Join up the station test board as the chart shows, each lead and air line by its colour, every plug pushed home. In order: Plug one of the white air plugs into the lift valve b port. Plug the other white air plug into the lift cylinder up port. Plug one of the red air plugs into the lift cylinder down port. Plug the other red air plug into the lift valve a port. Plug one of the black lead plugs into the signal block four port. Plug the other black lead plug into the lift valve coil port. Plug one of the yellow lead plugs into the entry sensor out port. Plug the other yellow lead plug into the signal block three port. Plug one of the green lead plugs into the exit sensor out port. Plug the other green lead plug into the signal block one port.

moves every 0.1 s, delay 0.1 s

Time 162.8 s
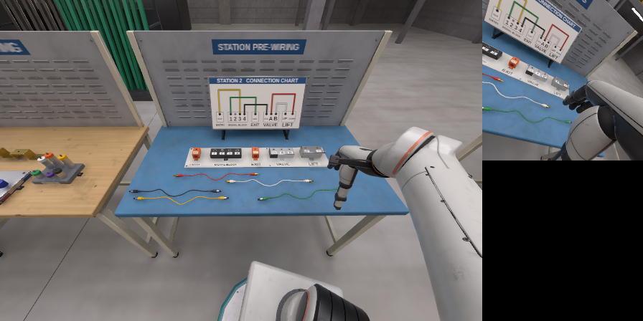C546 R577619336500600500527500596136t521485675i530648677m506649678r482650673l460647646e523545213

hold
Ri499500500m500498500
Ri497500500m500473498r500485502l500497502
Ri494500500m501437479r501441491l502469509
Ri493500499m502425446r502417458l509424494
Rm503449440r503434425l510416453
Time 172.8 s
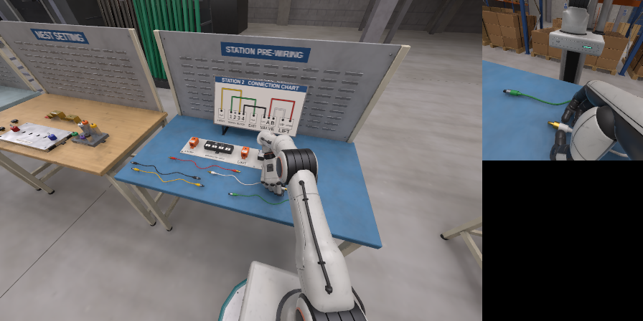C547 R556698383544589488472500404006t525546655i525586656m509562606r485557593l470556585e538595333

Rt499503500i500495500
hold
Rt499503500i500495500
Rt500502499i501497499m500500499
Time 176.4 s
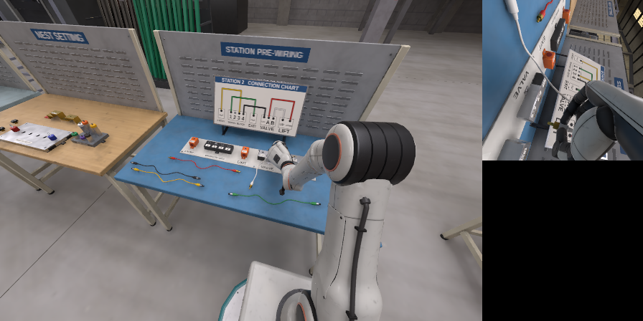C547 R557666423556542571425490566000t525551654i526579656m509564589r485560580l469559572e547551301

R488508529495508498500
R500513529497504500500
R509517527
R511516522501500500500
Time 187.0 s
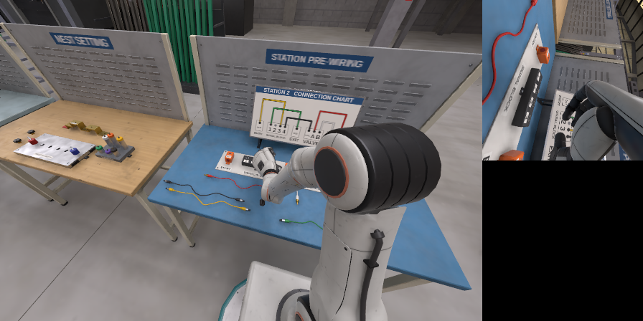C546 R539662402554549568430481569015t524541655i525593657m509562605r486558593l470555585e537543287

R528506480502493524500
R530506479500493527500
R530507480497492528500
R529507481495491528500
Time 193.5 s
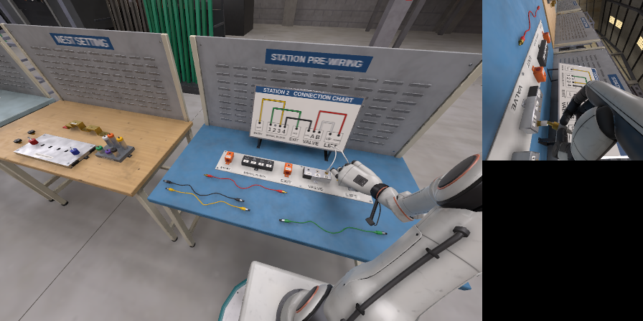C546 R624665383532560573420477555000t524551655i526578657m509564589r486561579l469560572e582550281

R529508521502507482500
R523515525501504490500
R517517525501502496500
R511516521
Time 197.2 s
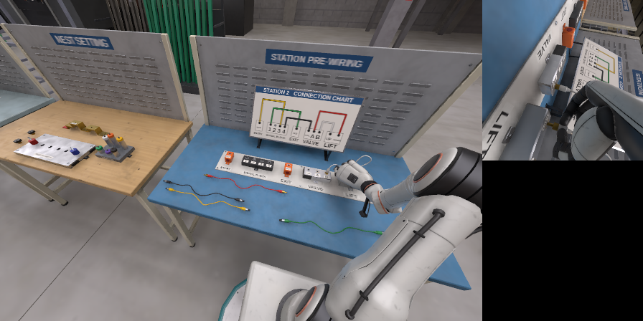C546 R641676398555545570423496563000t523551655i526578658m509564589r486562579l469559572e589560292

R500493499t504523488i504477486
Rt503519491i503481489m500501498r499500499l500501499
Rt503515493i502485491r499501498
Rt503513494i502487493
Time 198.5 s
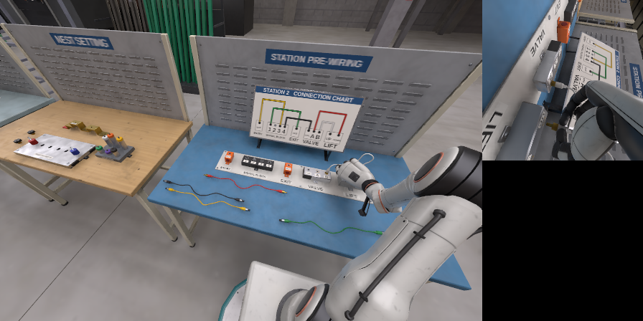C546 R643674398558546567428491569000t524550656i527578658m509565588r485561579l468559572e588559292

R529487504513531517500t500498500i500502500
R530488504514532516500t500496500i500505500m500499502r500499501l500499501
R530487504515533515500t500493499i498509499m500499508r500498506l501498505
R530487504516533515500t500491499i497512498m500499508r500498505
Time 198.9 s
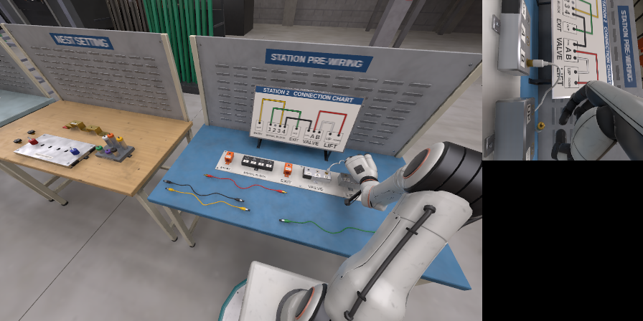C546 R656669399571552547468464588004t524548656i528581659m509564589r486561579l468559572e584559295

R530486504518532514500t500495499i497508499m499500508r500498509l501498507
R530487503519531514500t500499499m499499508r500500506l501499505
R530488503520531515500t500501500i499500500m500499507r500501505l500500504
R531488502522532515500m500500503r500500503l501500502
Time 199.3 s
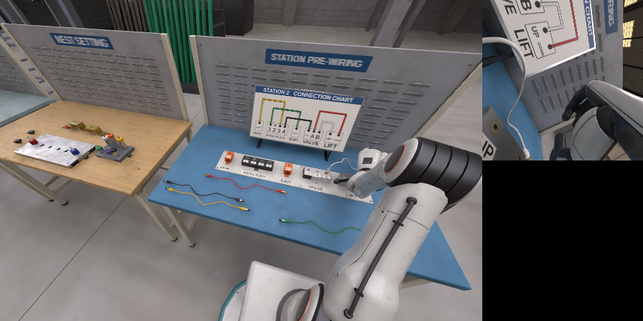C547 R669665400574561528520440578016t524540655i525592657m509563600r486558589l469556580e581562301

R527493502523532516500m500500502l501500502
R521501501523531518500m500500502r500499502l501500502
R515511500523531520500r500499502l500500502
R508521499523530521500m500500501l500499502
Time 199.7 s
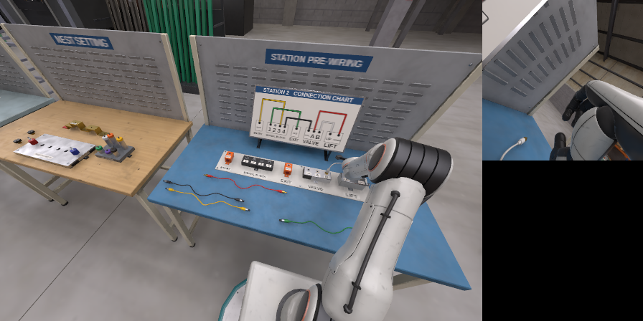C547 R681663400566573518565432535015t524541655i524592657m509562604r486558592l470556583e579568308

R504528499523530522500
R502531498524530523500
R502530497524529523500
R502529497524528523500
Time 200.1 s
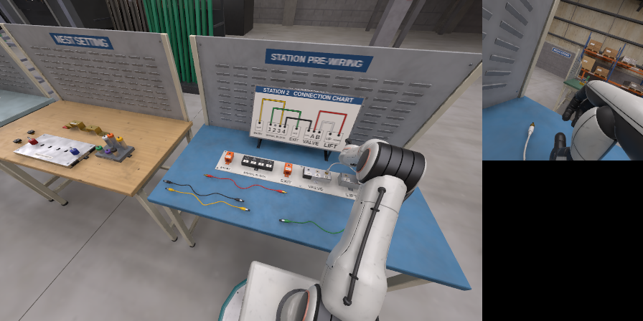C547 R682675400547585522588456480015t524541655i524592657m509562605r486557594l469555585e580577315

R502526497521524521500
R501518498515517516500
R501510498508511510500
hold
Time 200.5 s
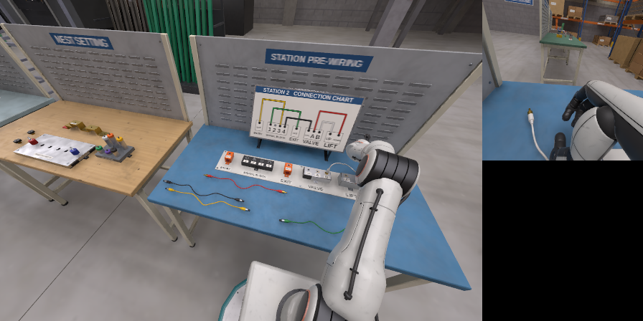C547 R683687400531588536581495441015t524541655i524592657m509562605r486557594l469555585e585584317

R499500499500501501500
hold
hold
hold
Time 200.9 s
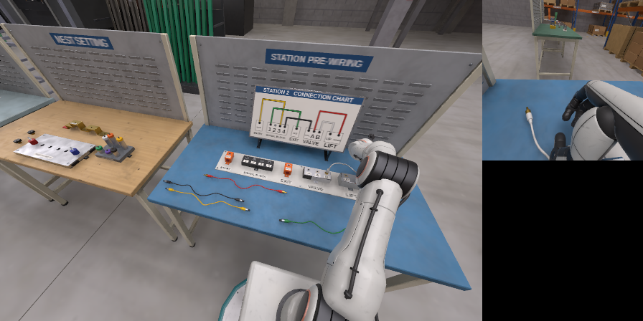C547 R683688400530588537578500437015t524541655i524592657m509562605r486557594l469555585e586585317

hold
hold
hold
R499499499
R498499499 B500499500
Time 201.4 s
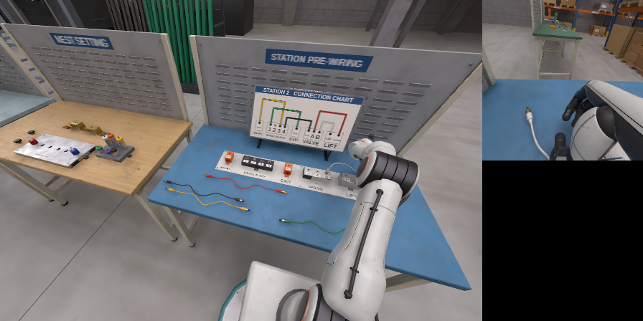C547 R683688400530588537578500438015t524541655i524592657m509562605r486557594l469555585e586585317

R497499500 B500497500
R496498500 B500496500
R496499500 B500496500
R495499501 B500495500
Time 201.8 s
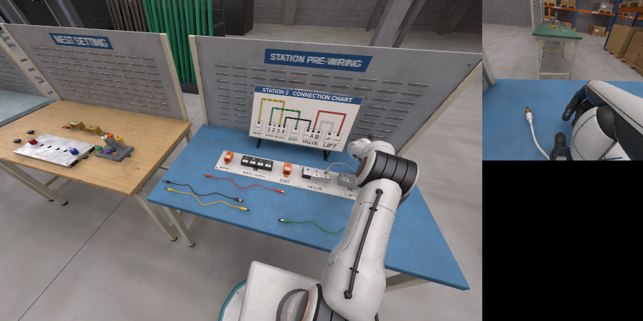C547 R681688400530588537578500438015t524541655i524592657m509562605r486557594l469555585e585585317

R493499501 B500494500
R493498501 B500493500
R492498501 B500492500
R491499501 B500492500
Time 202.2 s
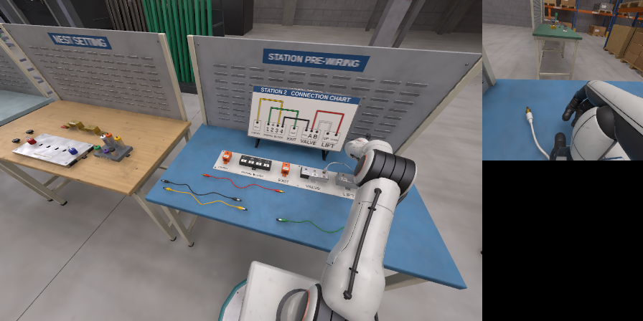C547 R679688401530588537578500438015t524541655i524592657m509562605r486557594l469555585e584584318

R491500501 B500491500
R490499502 B500490500
R489499503 B500489500
R488499503 B500488500
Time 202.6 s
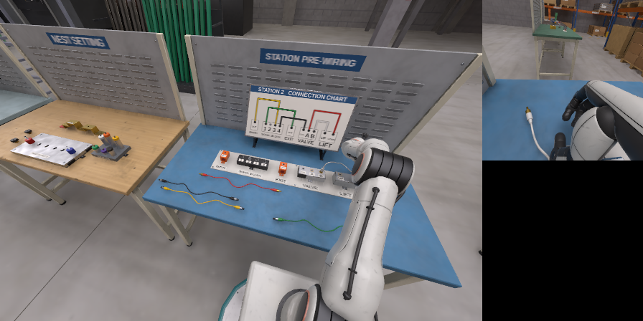C547 R675688402530588537578500438015t524541655i524592657m509562605r486557594l469555585e582583318

R488499502 B500487500
R487499502 B500486500
R486499503 B500486500
R486499503 B500486500
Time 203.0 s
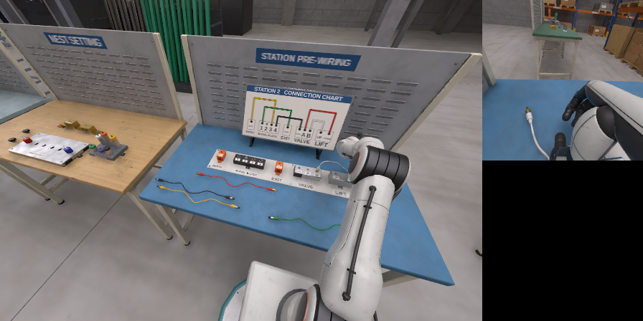C547 R669688404530588537578500438015t524541655i524592657m509562605r486557594l469555585e579582319

R485499503 B500486500
R485499503 B500485500
R485499503 B500484500
R485499503 B500484501
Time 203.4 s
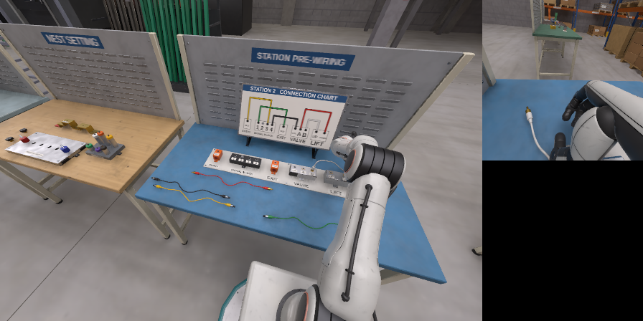C547 R663688406530588537578500438015t524541655i524592657m509562605r486557594l469555585e576581320

R484499504 B500483501
R483499504 B500483500
R484499503 B500483500
R483499503 B500483500
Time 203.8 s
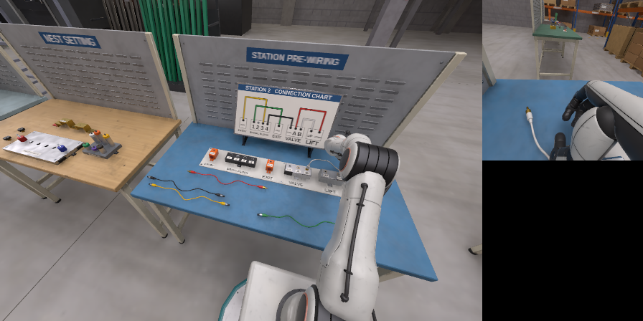C547 R656688407530588537578500438015t524541655i524592657m509562605r486557594l469555585e573580320

R483499504 B500483500
R484499504 B500483500
R483499504 B500483500
R483499504 B500483500
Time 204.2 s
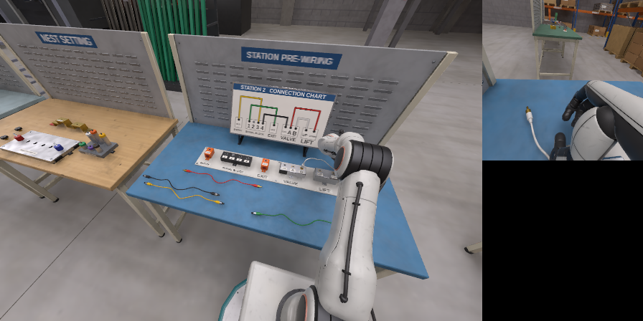C547 R649688410530588537578500438015t524541655i524592657m509562605r486557594l469555585e570579321

R485499503 B500483500
R484499504 B501483500
R483499503 B501483500
R484500503 B500483500
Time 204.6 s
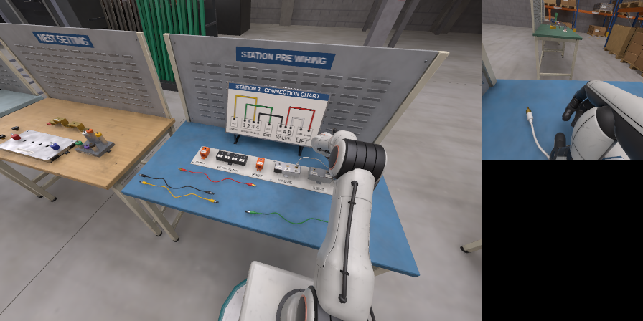C547 R642687412530588537578500437015t524541655i524592657m509562605r486557594l469555585e566578322

R484499503 B500483500
R485499503 B500484500
R485500504 B500485500
R484499504 B500485500
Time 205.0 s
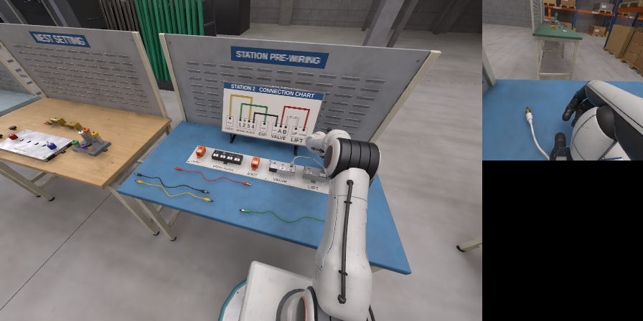C547 R635688413530588537578500438015t524541655i524592657m509562605r486557594l469555585e563578323

R487499503 B500485500
R487499503 B500485500
R487499502 B500486500
R488499502 B500488500
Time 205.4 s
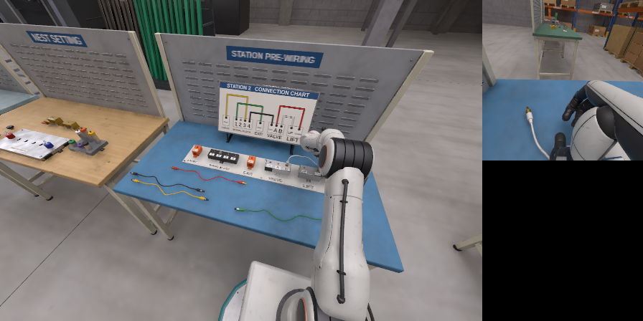C547 R629688415530588537578500438015t524541655i524592657m509562605r486557594l469555585e560578324

R489499502 B500488500
R489499502 B500489500
R490499502 B500489500
R491499502 B500490500
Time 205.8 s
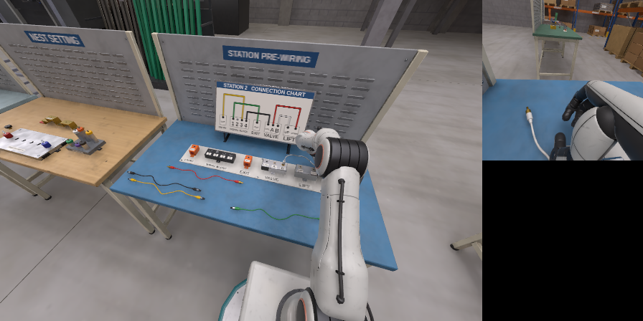C547 R624688416530588537578500437015t524541655i524592657m509562605r486557594l469555585e558578324

R492500501 B500491501
R492499501 B500492500
R493499501 B500492500
R494499501 B500493500
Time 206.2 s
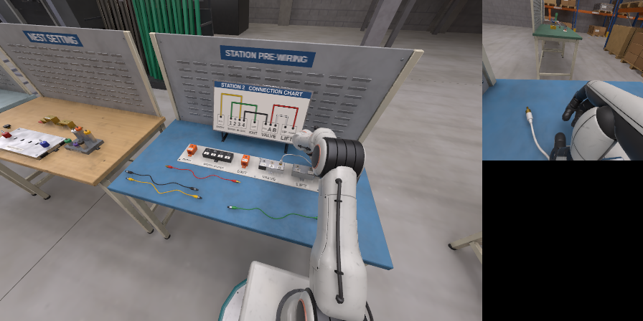C547 R621688417530588537578500438015t524541655i524592657m509562605r486557594l469555585e557579325

R495500500 B500494500
R495499500 B500496500
R496499500 B500497500
R498498500 B500497500
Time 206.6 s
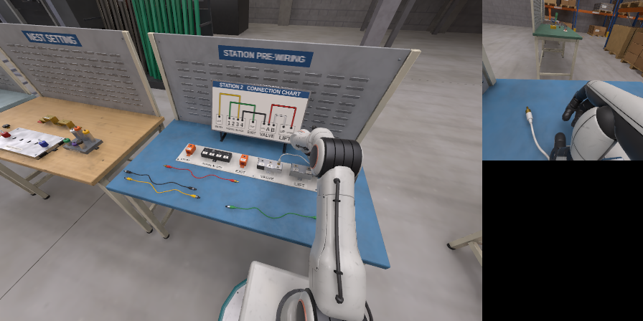C547 R618688418529588537578500438015t524541655i524592657m509562605r486557594l469555585e556579325

R499499500
hold
R499499499
hold
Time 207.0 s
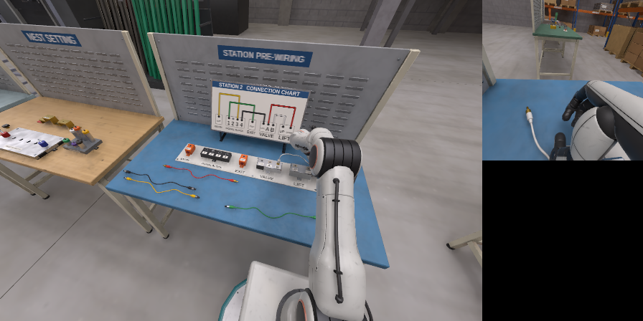C547 R618688418529588537578500438015t524541655i524592657m509562605r486557594l469555585e556579325

hold
hold
R500492499
R500483499500499499500
R501472499500497495500
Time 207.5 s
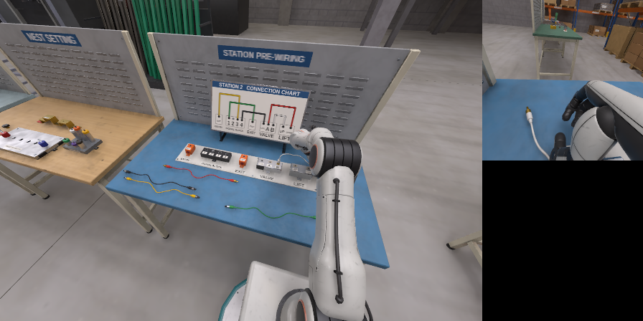C547 R618687418529588537578500438015t524541655i524592657m509562605r486557594l469555585e555578325

R503469498499494490500
R505477499499488483500
R507488499499483477500
R508495498501480477500
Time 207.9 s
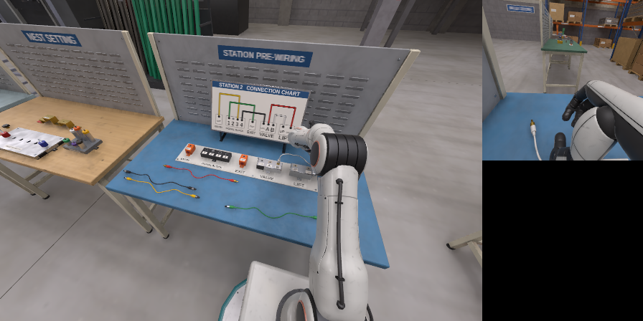C547 R619675418538584539583487446015t524541655i524592657m509562605r486557594l469555585e553572321

R509494498502478479500
R511494497503477483500
R511495498504477487500
R512495497504477490500
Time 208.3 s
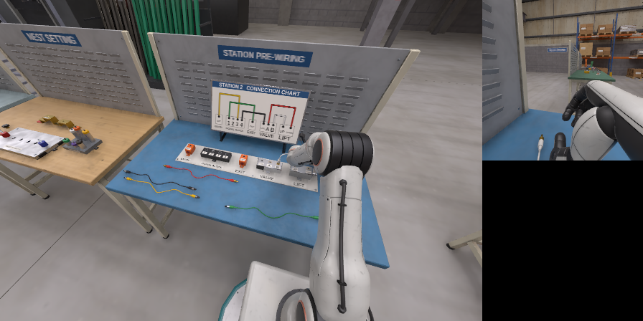C547 R624672419547570554588461474015t524541655i524592657m509562605r486557594l469555585e554568318

R513494497505478493500
R513494497505479497500
R514494497505479499500
R514493497504479501500
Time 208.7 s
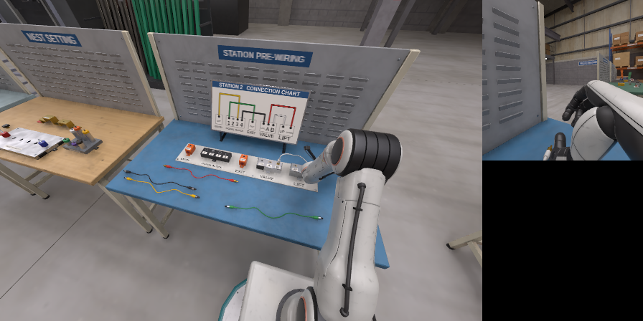C547 R628669419534562571588452500015t524541655i524592657m509562605r486557594l469555585e562565313

R514493498504479502500
R515492498503479502500
R515493498502480502500
R515493499501480501500
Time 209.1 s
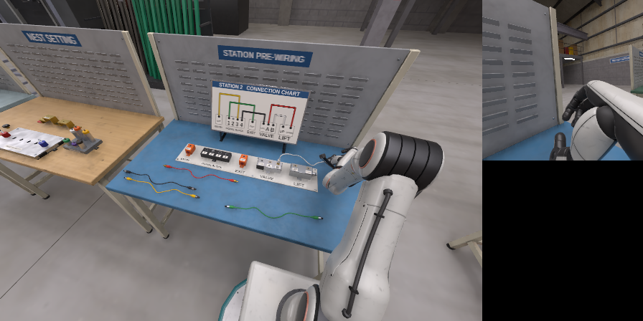C547 R633666420510559580584452524015t524541655i524592657m509562605r486557594l469555585e574563307

R514495501499480501500
R513497502497480500500
R512500505495479498500
R511503507493479496500
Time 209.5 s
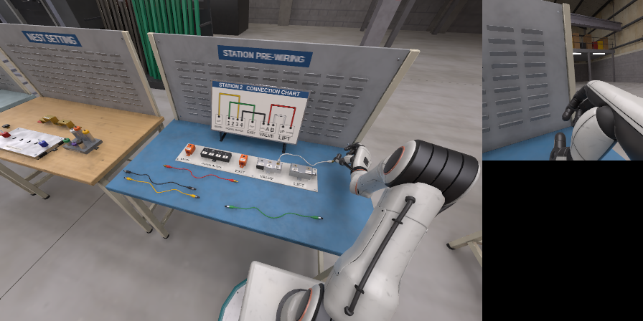C547 R637664421486560579574453549015t524541655i524592657m509562605r486557594l469555585e585565302

R510503509491480493500
R509503509489481491500
R508502510488482489500
R507502511487483486500
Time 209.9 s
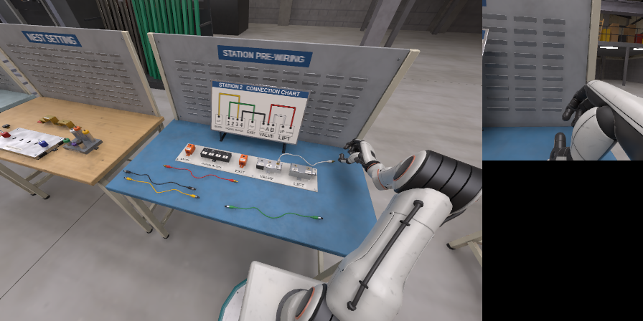C547 R640667425470571563551456574015t524541655i524592657m509562605r486557594l469555585e593571302

R507502510486485484500
R506502510485487482500
R504502511484489480500
R503503512484490478500
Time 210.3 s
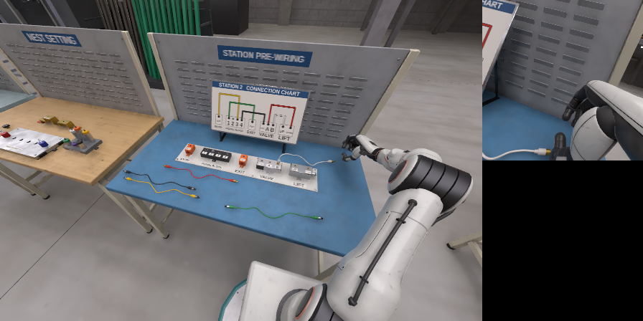C547 R643670428475588540523466591015t524541655i524592657m509562605r486557594l469555585e595577305

R502503511485491477500
R502503511485492476500
R501504511486494477500
R501507510488495477500
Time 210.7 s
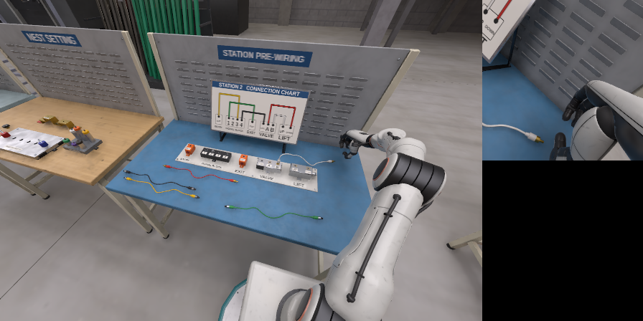C547 R646672432501599515501485599015t524541655i524592657m509562605r486557594l469555585e590581311

R501516508491496481500
R500528504495498488500
R499532501498499494500
R499524499
